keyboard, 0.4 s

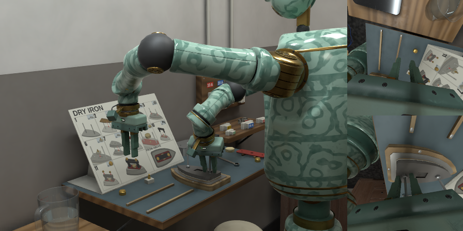R 110 471 1353, 15 92 35, -94 1 35, 23. L -142 373 1242, 1 100 0, -76 1 65, 24. Base. Camera 525, -1 21 98, 100 3 0

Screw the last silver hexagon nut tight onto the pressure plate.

R> d1 q48 j1
